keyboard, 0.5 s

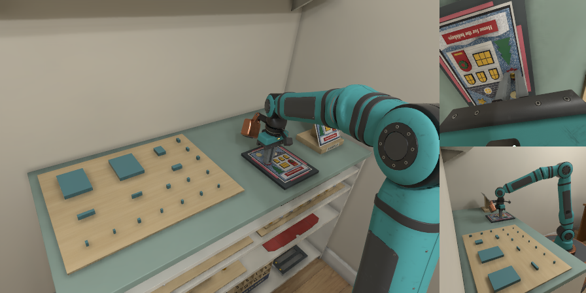R 232 604 849, 0 100 0, -81 0 -59, 11. Camera 1417, 4 55 83, 100 -8 0

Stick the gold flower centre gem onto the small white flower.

> r10 z15
